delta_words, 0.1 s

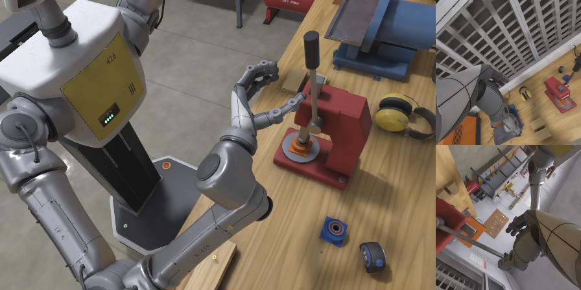R 91 439 412, 86 -7 50, -50 4 86, 66, tips 12 10 134, 25 92 136, 7 92 135, -11 92 132. L 196 165 720, 0 100 0, -88 0 47, 104, tips 9 10 133, 25 -112 135, 6 -113 135, -11 -113 131. Camera 1714, -8 84 54, 100 9 0

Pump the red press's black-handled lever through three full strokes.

R left 1 up 34 near 10 ccw 5 tipright 5 open 1t500500499m500500500 L right 0 tipaway 0
